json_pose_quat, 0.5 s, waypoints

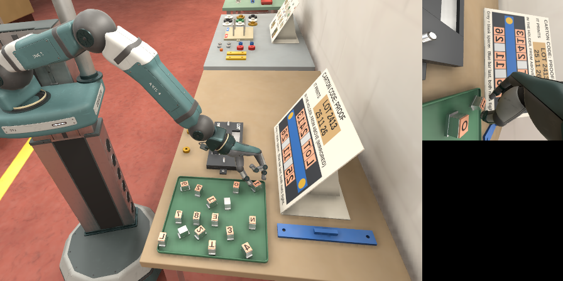R 354 669 52, 57 20 -79, -25 97 6, 19, tips 15 23 124, 15 70 126, 6 44 74. Base. Camera 885 461 671, -77 11 -63, 18 98 -5
{"arm": {"position": [0.354, 0.669, 0.052], "rotation": [0.313, -0.111, 0.941, 0.070], "gripper": 0.019, "thumb": [0.015, 0.023, 0.124], "index": [0.015, 0.070, 0.126], "middle": [0.006, 0.044, 0.074]}, "base": [0.000, 0.000, 0.000]}

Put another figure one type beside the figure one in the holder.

{"arm": {"position": [0.354, 0.669, 0.033], "rotation": [0.343, -0.151, 0.926, 0.055], "gripper": 0.012, "thumb": [0.016, 0.028, 0.124], "index": [0.015, 0.064, 0.126]}}
